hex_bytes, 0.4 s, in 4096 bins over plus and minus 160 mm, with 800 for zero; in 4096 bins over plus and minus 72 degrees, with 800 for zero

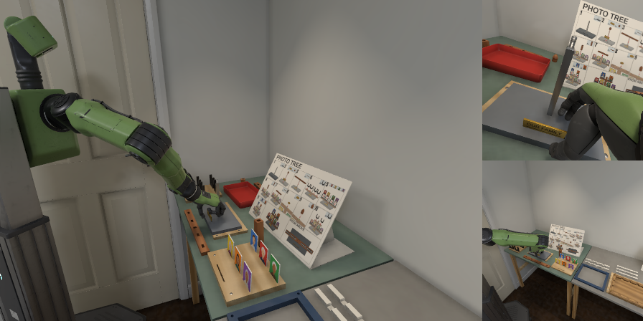R -142 506 962, -3 96 29, 97 -3 22, 48, tips 15 15 124, 24 78 125, 7 78 125, -10 40 66. Base. Camera 558, -1 28 96, 100 3 0

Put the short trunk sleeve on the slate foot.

8377F464F73971080C812800800800800800800800800800800800800800800800
